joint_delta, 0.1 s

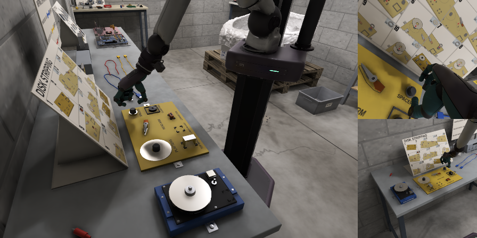R joints 41 45 -4 109 -25 -12 23, 448 -342 43, 0 0 -100, 77 -64 0, 25, tips 16 19 107, 16 75 107, 6 44 75, -10 40 66, -21 39 59. Torso joints 758. Base. Camera 966 131 451, -73 -39 -56, -48 88 2

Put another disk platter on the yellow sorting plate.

R503496503500497505501499t500499500i499501500m500500500l500500500 B500500500
